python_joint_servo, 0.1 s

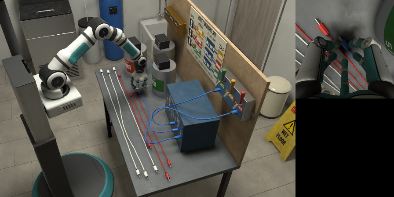R joints -4 53 92 7 34 100, 634 62 62, 2 7 -100, -18 -98 -7, 42, tips 0 -29 147, 27 -9 146, 17 23 147, -17 23 147, -27 -9 146. Torso joints 753. Base. Camera -190 -1344 1452, 39 62 -68, 85 -53 0
arm.servo_j([-0.078, 0.923, 1.603, 0.117, 0.595, 1.738])
arm.gripper.move(0.042)
arm.move_thumb(0.000, -0.029, 0.147)
arm.move_index(0.027, -0.009, 0.146)
arm.move_middle(0.017, 0.023, 0.147)
arm.move_ring(-0.017, 0.023, 0.147)
arm.move_little(-0.027, -0.009, 0.146)
torso.move(0.753)
base.move(0.000, 0.000, 0.000)

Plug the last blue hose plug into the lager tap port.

arm.servo_j([-0.078, 0.936, 1.599, 0.119, 0.587, 1.737])
arm.move_index(0.028, -0.009, 0.146)
arm.move_middle(0.017, 0.024, 0.147)
arm.move_ring(-0.017, 0.024, 0.147)
arm.move_little(-0.027, -0.009, 0.147)
